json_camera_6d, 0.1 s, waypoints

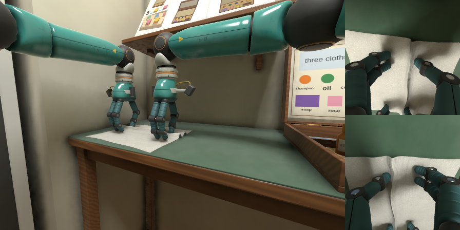R -17 48 408, 0 100 10, -44 9 -89, 43, tips 0 -31 146, 12 30 146, -12 30 147. L -164 38 497, 0 100 9, 48 -8 88, 41, tips 0 30 145, 12 -29 146, -12 -29 147. Base. Head 0 7. Camera 116, 0 -99 -12
{"right": {"position": [-0.017, 0.048, 0.408], "rotation": [0.898, 0.047, -0.438, -0.440, 0.086, -0.894], "gripper": 0.043, "thumb": [0.000, -0.031, 0.146], "index": [0.012, 0.030, 0.146], "middle": [-0.012, 0.030, 0.147]}, "left": {"position": [-0.164, 0.038, 0.497], "rotation": [-0.880, -0.042, 0.474, 0.476, -0.084, 0.876], "gripper": 0.041, "thumb": [0.000, 0.030, 0.145], "index": [0.012, -0.029, 0.146], "middle": [-0.012, -0.029, 0.147]}, "base": [0.000, 0.000, 0.000], "head": [-0.001, 0.119]}

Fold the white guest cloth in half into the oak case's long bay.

{"right": {"position": [-0.017, 0.048, 0.408], "rotation": [0.898, 0.047, -0.438, -0.440, 0.085, -0.894], "gripper": 0.043, "thumb": [0.000, -0.031, 0.146], "index": [0.012, 0.030, 0.146], "middle": [-0.012, 0.030, 0.147]}, "left": {"position": [-0.164, 0.038, 0.497], "rotation": [-0.880, -0.043, 0.474, 0.475, -0.093, 0.875], "gripper": 0.041, "thumb": [0.000, 0.030, 0.145], "index": [0.012, -0.029, 0.146], "middle": [-0.012, -0.028, 0.147]}, "base": [0.000, 0.000, 0.001], "head": [-0.015, 0.132]}
